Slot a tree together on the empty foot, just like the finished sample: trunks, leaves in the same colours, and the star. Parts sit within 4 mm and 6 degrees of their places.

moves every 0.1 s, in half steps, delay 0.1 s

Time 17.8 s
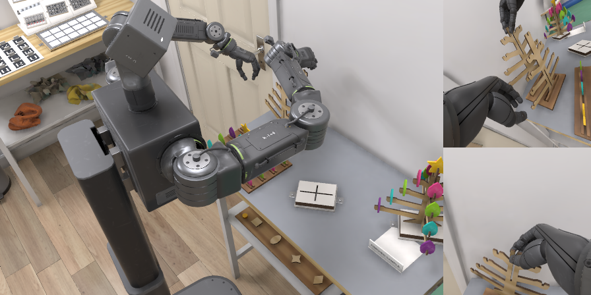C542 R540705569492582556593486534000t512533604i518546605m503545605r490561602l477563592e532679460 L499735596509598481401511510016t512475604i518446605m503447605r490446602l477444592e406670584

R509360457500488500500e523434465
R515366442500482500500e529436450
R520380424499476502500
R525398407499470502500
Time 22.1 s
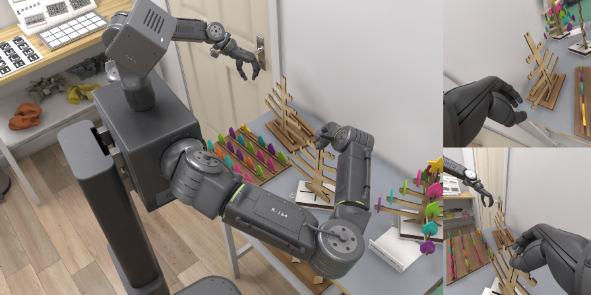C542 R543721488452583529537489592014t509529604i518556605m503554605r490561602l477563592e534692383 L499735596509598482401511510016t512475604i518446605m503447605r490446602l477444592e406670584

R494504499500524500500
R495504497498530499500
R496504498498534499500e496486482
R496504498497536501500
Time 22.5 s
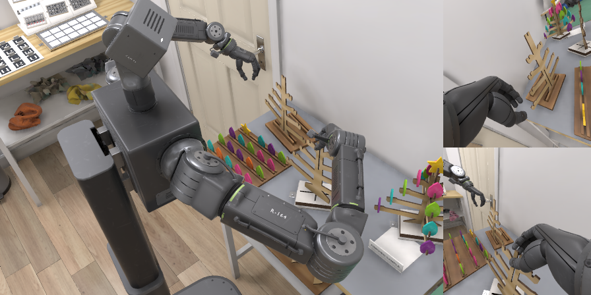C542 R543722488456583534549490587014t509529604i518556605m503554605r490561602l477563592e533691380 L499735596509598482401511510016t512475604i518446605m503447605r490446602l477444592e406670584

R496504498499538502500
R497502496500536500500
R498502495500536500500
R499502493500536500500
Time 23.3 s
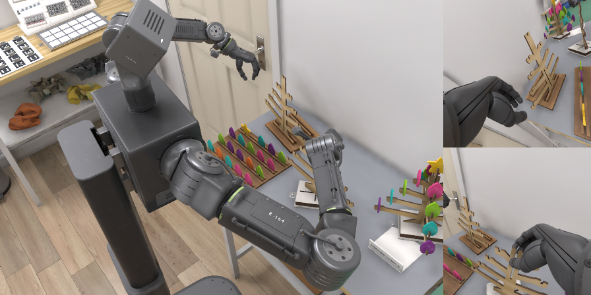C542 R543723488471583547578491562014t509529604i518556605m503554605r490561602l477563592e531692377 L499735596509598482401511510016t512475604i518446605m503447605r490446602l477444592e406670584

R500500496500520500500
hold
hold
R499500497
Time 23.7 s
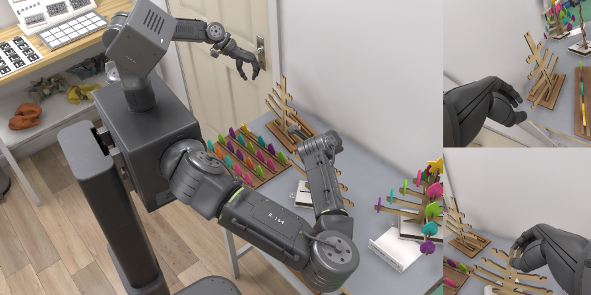C542 R544723488476583550584492554014t509529604i518556605m503554605r490561602l477563592e531693377 L499735596509598482401511510016t512475604i518446605m503447605r490446602l477444592e406670584

hold
hold
Ri500497500
hold
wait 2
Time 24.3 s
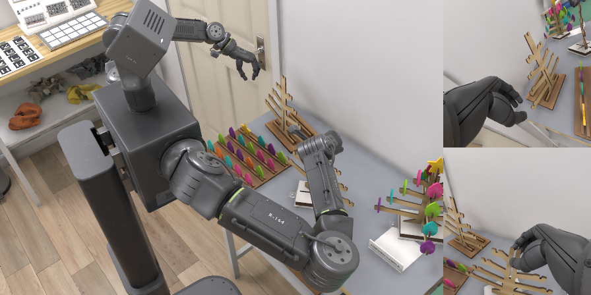C542 R544723488477583550584492553013t509529604i518554605m503554605r490561602l477563592e531694377 L499735596509598482401511510016t512475604i518446605m503447605r490446602l477444592e406670584

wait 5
Rt501506499i500494500m500493500
hold
Ri500494500m500494500
hold
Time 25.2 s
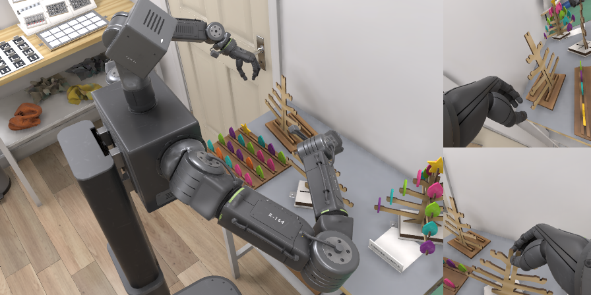C542 R544723488477583550584492553003t510533604i518549605m503549605r490561602l477563592e531694377 L499735596509598482401511510016t512475604i518446605m503447605r490446602l477444592e406670584

Rt501503500m500497500
Rt501504499i500498499m500496499
Rt502507499i500497499m501495499
Rt502508498m501495498
Rt503510497i500497499m501496497
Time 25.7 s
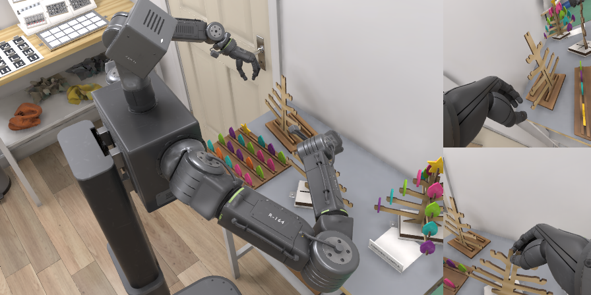C542 R544723488477583550584492553000t511534604i518547605m504547606r490561602l477563592e531694377 L499735596509598482401511510016t512475604i518446605m503447605r490446602l477444592e406670584

Rt502510496i500496499
hold
hold
hold
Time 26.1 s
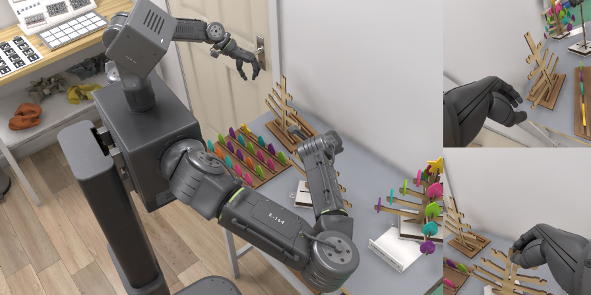C542 R544723488477583550584492553000t512535604i518548606m504548605r490561602l477563592e531694377 L499735596509598482401511510016t512475604i518446605m503447605r490446602l477444592e406670584

R498496499
R498494499
R498492499500498500500
R499490497500494500500
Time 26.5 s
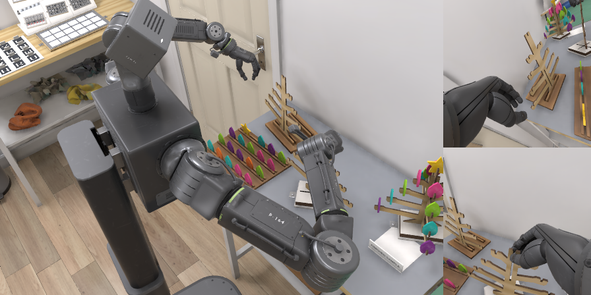C542 R544723488477583550584492553000t512535604i518548606m504547605r490561602l477563592e531694377 L499735596509598482401511510016t512475604i518446605m503447605r490446602l477444592e406670584

R499488497500490500500
R499490497500482500500
R498492499501474498500
R498494499503464499500
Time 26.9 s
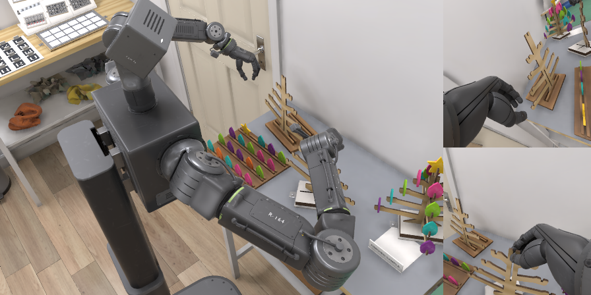C542 R544721488473583548580492559000t512535604i518548606m504547605r490561602l477563592e531692377 L499735596509598482401511510016t512475604i518446605m503447605r490446602l477444592e406670584

R498496499503458499500
R498496499503454499500
R497496501504452497500
R497496501504452497500
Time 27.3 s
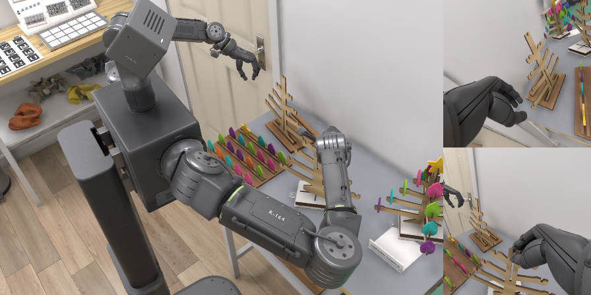C542 R543721488463583542565491575000t512535604i518548606m504547605r490561602l477563592e532690377 L499735596509598482401511510016t512475604i518446605m503447605r490446602l477444592e406670584

R499496502504454497500
R497498501504458497500
R497496501504462497500
R497496501503468499500e511504522
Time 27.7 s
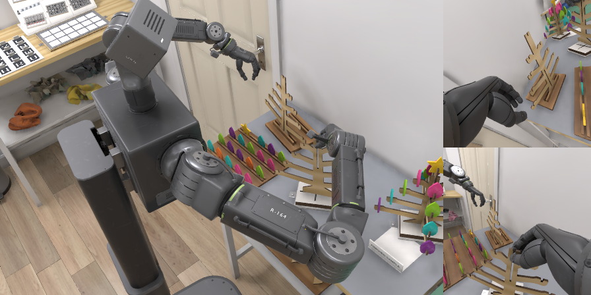C542 R543721488455583533544489589000t512535604i518548606m504547605r490561602l477563592e534690379 L499735596509598482401511510016t512475604i518446605m503447605r490446602l477444592e406670584

R498498499503476499500
R498500499502484501500
hold
R496498498500496500500
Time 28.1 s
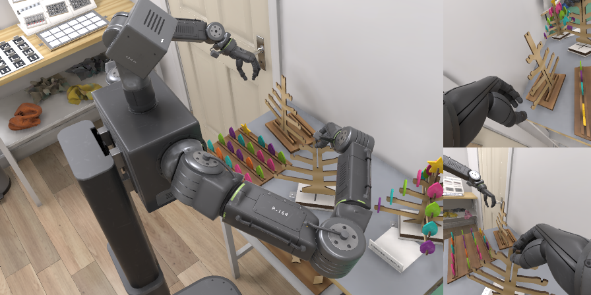C542 R543721488451583528532487594000t512535604i518548606m504547605r490561602l477563592e535690382 L499735596509598482401511510016t512475604i518446605m503447605r490446602l477444592e406670584

hold
hold
hold
R501500498
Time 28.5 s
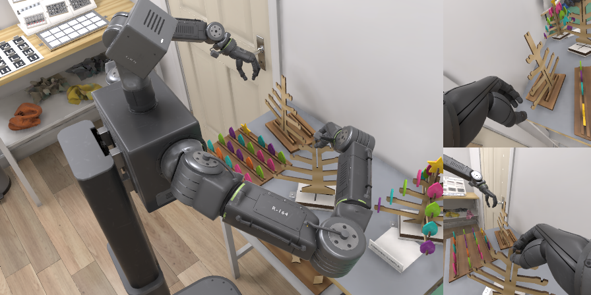C542 R543721488451583527531488594000t512535604i518548606m504547605r490561602l477563592e535691383 L499735596509598482401511510016t512475604i518446605m503447605r490446602l477444592e406670584

R501502498504502502500
R501504498504502505500
R501506498506502506500
R501506498506502506500
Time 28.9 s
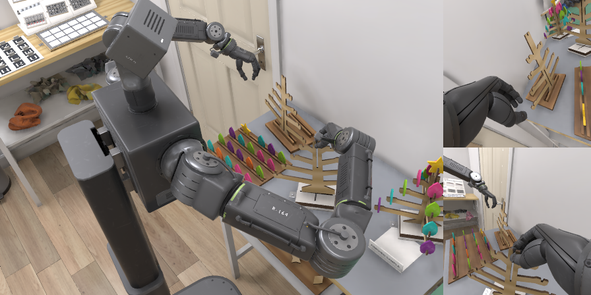C542 R543721488450582529532487594000t512535604i518548606m504547605r490561602l477563592e535691383 L499735596509598482401511510016t512475604i518446605m503447605r490446602l477444592e406670584

R501506498504502505500
hold
R498502499
hold
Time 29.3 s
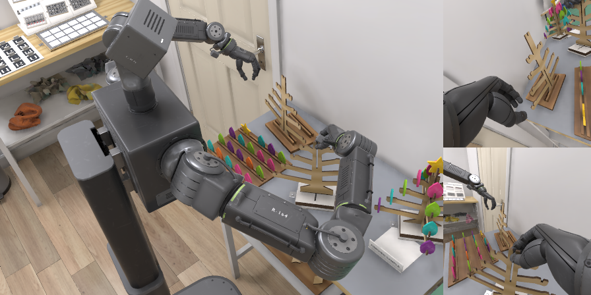C542 R543722488448580531533485593000t512535604i518548606m504547605r490561602l477563592e534692382 L499735596509598482401511510016t512475604i518446605m503447605r490446602l477444592e406670584

hold
hold
hold
R497500496502500501500
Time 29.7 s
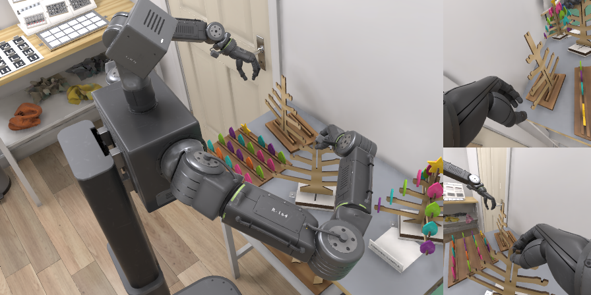C542 R543722488448580531533485593000t512535604i518548606m504547605r490561602l477563592e534692382 L499735596509598482401511510016t512475604i518446605m503447605r490446602l477444592e406670584

hold
R497500496503502499500
R497500496503502499500
hold
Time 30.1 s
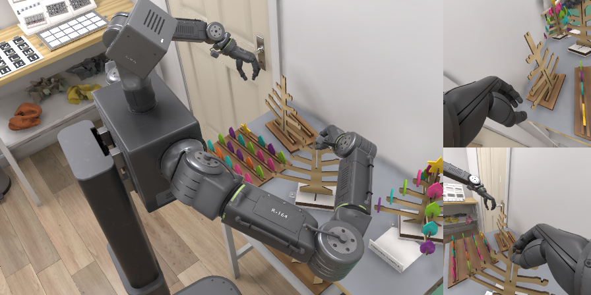C542 R543723488448580532534484593000t512535604i518548606m504547605r490561602l477563592e534693382 L499735596509598482401511510016t512475604i518446605m503447605r490446602l477444592e406670584

hold
hold
R498500499
R500500500
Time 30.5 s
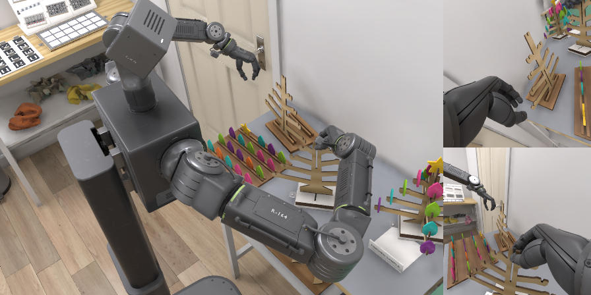C542 R543723488449579533534484593000t512535604i518548606m504547605r490561602l477563592e534693382 L499735596509598482401511510016t512475604i518446605m503447605r490446602l477444592e406670584

R500500500502500501500
R500502500
R500504500
R498508499
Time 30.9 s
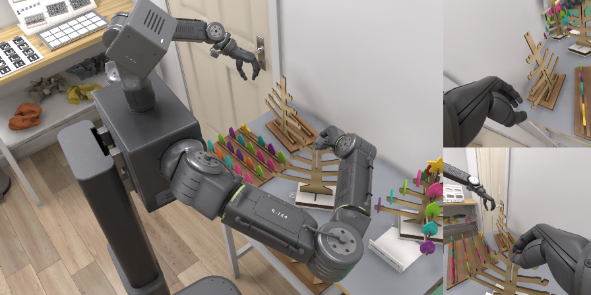C542 R543723488448579533534484592000t512535604i518548606m504547605r490561602l477563592e534693382 L499735596509598482401511510016t512475604i518446605m503447605r490446602l477444592e406670584

R498508499
R499510497
R499510497
R499510497
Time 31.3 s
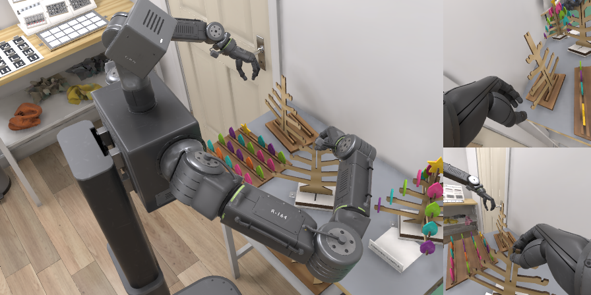C542 R543724489448579534534483592000t513536603i518548606m504548605r490561602l477563592e534694382 L498735596509598482401511510016t512475604i518446605m503447605r490446602l477444592e406670584

Rt497498501i499497499m498498500
Rt496496501i498496498m498497500
Rt496495501m498496500
Rt497498500i499496498
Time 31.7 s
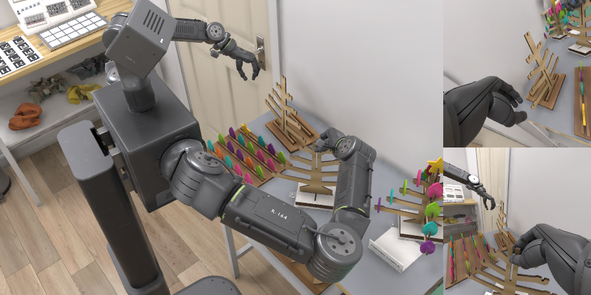C542 R543725489448579533534483592002t511532605i517546605m502547606r490561602l477563592e533694382 L499735596509598482401511510016t512475604i518446605m503447605r490446602l477444592e406670584

Rt498503499m501498499
Rt500508497i501499500m502500499
R498502499
R498508499
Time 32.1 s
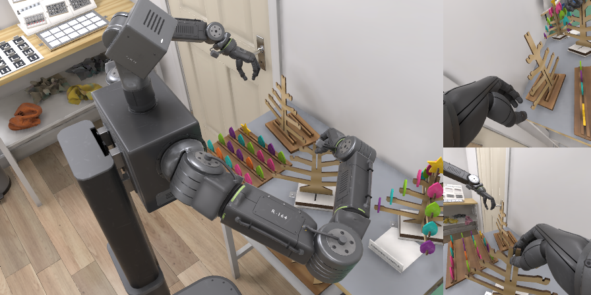C542 R543725488448579533534483592001t510532604i517546605m503546605r490561602l477563592e533694382 L499735596509598482401511510016t512475604i518446605m503447605r490446602l477444592e406670584

R498514499498502499500t501505499i501502501m500501500
R497518496t502506499
R496520498t502506499m499499499
R496516498t502506499i500499500m499497498
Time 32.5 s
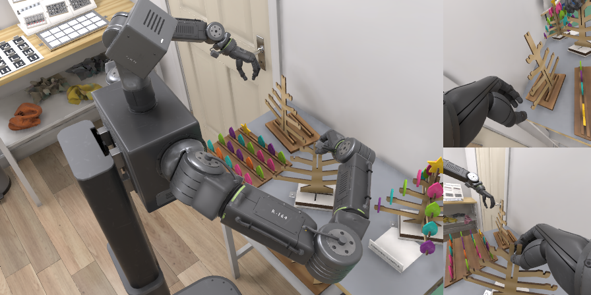C542 R543727488449579533535484592001t511536604i518549606m503549606r490561602l477563592e533695382 L499735596509598482401511510016t512475604i518446605m503447605r490446602l477444592e406670584

Ri499496499m500494497
Rt501504499i499494498m501492497
hold
hold
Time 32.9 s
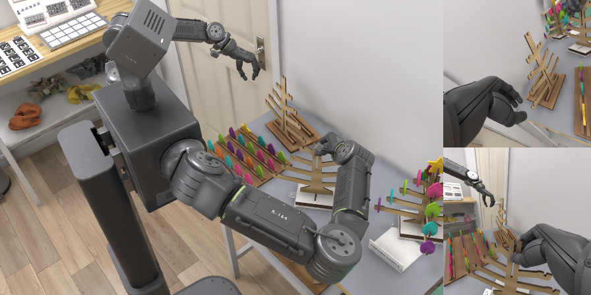C542 R543729489449579533535484592000t512535604i518548606m503548605r490561602l477563592e533695382 L499735596509598482401511510016t512475604i518446605m503447605r490446602l477444592e406670584

R499496497
R499492497
R499490497
R498488499
hold
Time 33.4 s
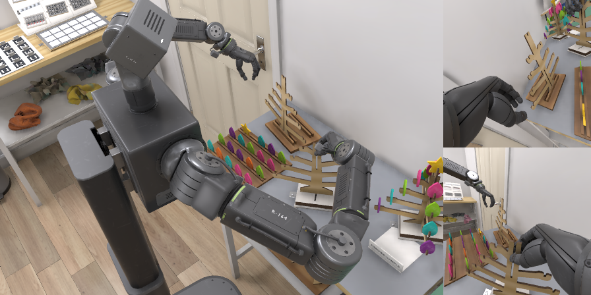C542 R543729488449579533535484592000t512535604i518547606m503547605r490561602l477563592e533695382 L499735596509598482401511510016t512475604i518446605m503447605r490446602l477444592e406670584

hold
Rt499501499m500501500
R499498497t499501498m500502500
Rt499500498
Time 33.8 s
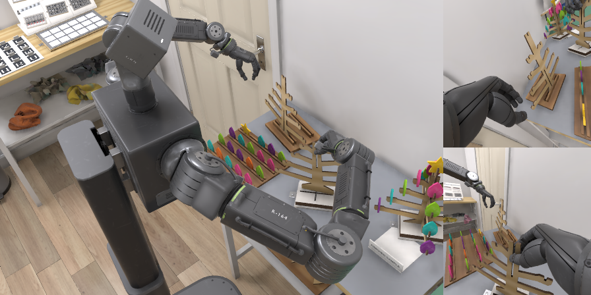C542 R543728489449579533535484592000t512534605i518547606m503546605r490561602l477563592e533695382 L499735596509598482401511510016t512475604i518446605m503447605r490446602l477444592e406670584

Rt499502498
Rt501504498m500499500
Rt502507498
hold
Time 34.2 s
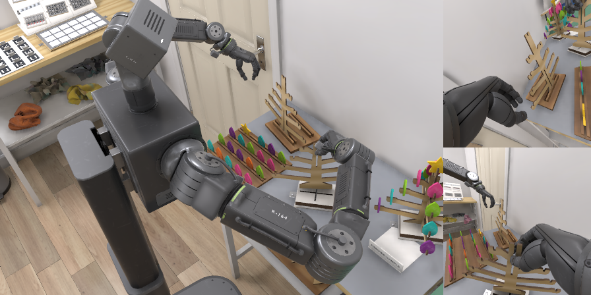C542 R543728489449579533535484592001t510533603i518546605m503548605r490561602l477563592e533695382 L499735596509598482401511510016t512475604i518446605m503447605r490446602l477444592e406670584

hold
R498498499497504501500
R496498498494508499500m500497499
R496498498489512499500m500495498
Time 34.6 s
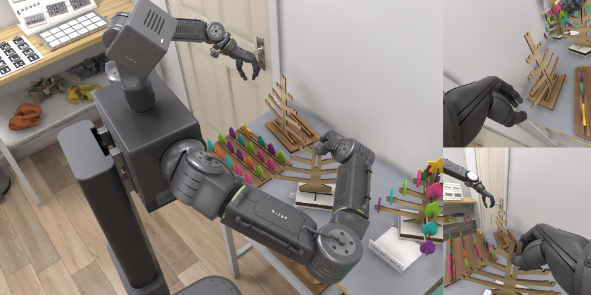C542 R543728489449579533535484592001t511534603i518546605m503549606r490561602l477563592e533695382 L499735596509598482401511510016t512475604i518446605m503447605r490446602l477444592e406670584

R496498500487512500500m501494498
R496496500486512501500m501493497
R496496498487512500500
R498496499491510500500
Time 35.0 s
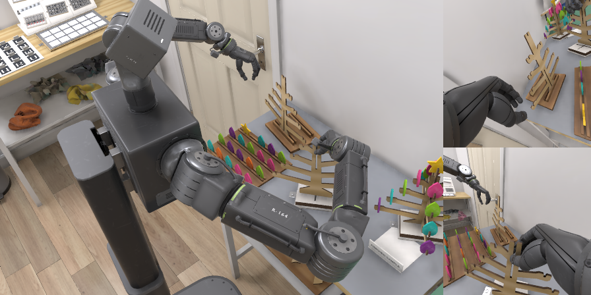C542 R543728489451582530542491590000t512534603i518547605m504546605r490561602l477563592e534692382 L499735596509598482401511510016t512475604i518446605m503447605r490446602l477444592e406670584

hold
hold
hold
hold
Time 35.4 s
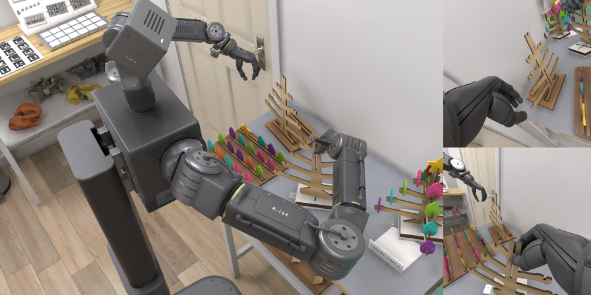C542 R543727489452583530545494589000t512533603i518547605m504545605r490561602l477563592e534691382 L499735596509598482401511510016t512475604i518446605m503447605r490446602l477444592e406670584

R499500497503492499500
R499502497507486499500
R499502497510482498500
R501504498512480499500
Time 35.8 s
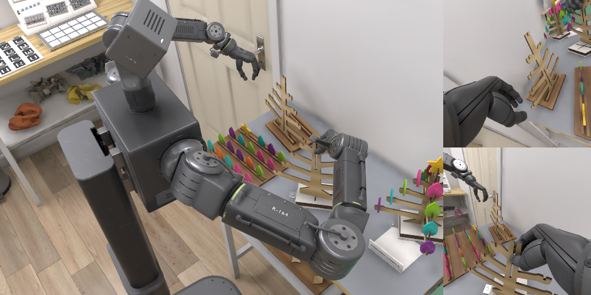C542 R543727489452582529542493590000t512533603i518547605m504545605r490561602l477563592e534692382 L499735596509598482401511510016t512475604i518446605m503447605r490446602l477444592e406670584

R501502498513478500500
R501504498513480500500e501512512
R499510497509486500500
R499520497
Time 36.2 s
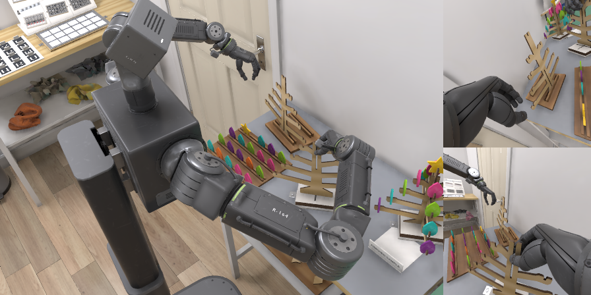C542 R543728489448580529532487594000t512533603i518547605m504545605r490561602l477563592e534695384 L499735596509598482401511510016t512475604i518446605m503447605r490446602l477444592e406670584

R499524497
R496526498
R498520499
R498512499500500500500
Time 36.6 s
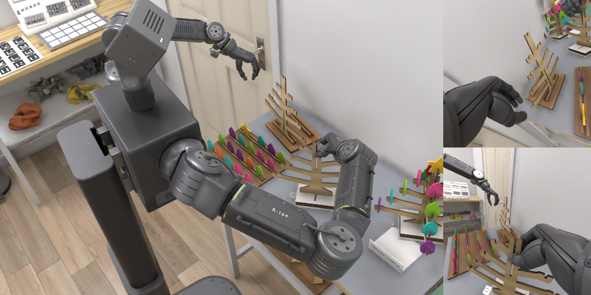C542 R543731489447580529529485595000t513534603i518547605m504545605r490561602l477563592e534696384 L498735596509598482401511510016t512475604i518446605m503447605r490446602l477444592e406670584

hold
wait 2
R497500496
R497498496
R498494499
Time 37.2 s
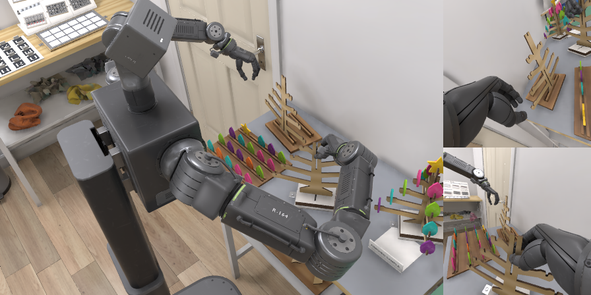C542 R543732489447580529529485595000t513534603i518547605m504545605r490561602l477563592e534696385 L499735596509598482401511510016t512475604i518446605m503447605r490446602l477444592e406670584

R498492499
hold
hold
hold
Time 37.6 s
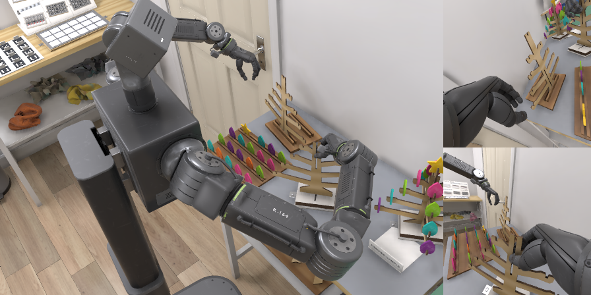C542 R543731489447580529529485595000t513534603i518547605m504545605r490561602l477563592e534696384 L499735596509598482401511510016t512475604i518446605m503447605r490446602l477444592e406670584

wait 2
R499498497503496499500
R499498497504492500500
R499496497504490500500
R499496497504490500500
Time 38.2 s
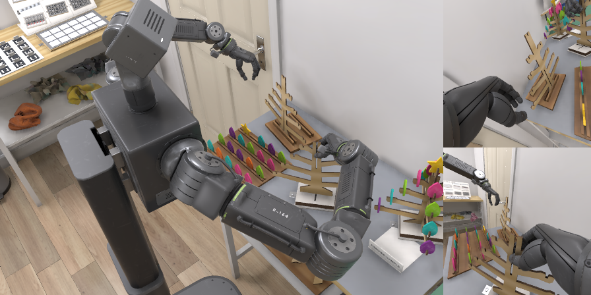C542 R543731489447580529527484595000t513534603i518547605m504545605r490561602l477563592e534696385 L499735596509598482401511510016t512475604i518446605m503447605r490446602l477444592e406670584

R499498497503492499500
hold
hold
hold
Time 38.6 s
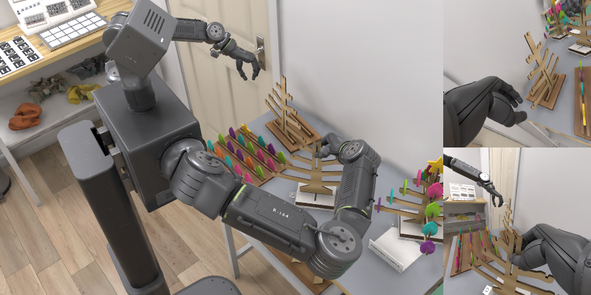C542 R543731489446579528523482596000t513534603i518547605m504545605r490561602l477563592e534697386 L499735596509598482401511510016t512475604i518446605m503447605r490446602l477444592e406670584

hold
hold
R498502499
R498512499
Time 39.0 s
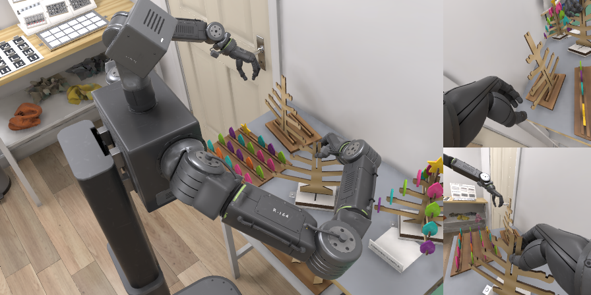C542 R543731489446579527522482596000t513534603i518547605m504545605r490561602l477563592e534697386 L499735596509598482401511510016t512475604i518446605m503447605r490446602l477444592e406670584

R498524499
R499528497
R499524497
R499516497
